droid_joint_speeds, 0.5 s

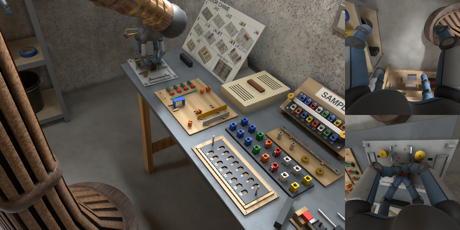R joints 8 53 -79 65 54 -98 41, 656 15 37, -18 -18 -97, 95 22 -22, 16, tips 0 -19 173, 17 -8 176, -7 17 176, -18 4 173. L joints 3 75 94 125 -75 -96 -15, 293 654 277, 0 0 -100, 39 -92 0, 195, tips 0 110 179, 110 0 179, 0 -110 179, -110 0 179. Torso joints 533. Base. Camera -300 -779 788, 61 43 -66, 57 -82 0

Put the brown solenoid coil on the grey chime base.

[0.13, -0.05, -0.03, 0.20, -0.07, 0.04, 0.03, 0.72, 0.000, -0.040, 0.014, 0.071, 0.001, 0.024, 0.004, 0.073, 0.024, -0.050, -0.002, 0.020, 0.00, 0.00, 0.00, 0.00, 0.00, 0.00, 0.00, 0.00, 0.000, 0.000, 0.000, 0.000, 0.000, 0.000, 0.000, 0.000, 0.000, 0.000, 0.000, 0.000, 0.000, 0.000, 0.000, 0.000]
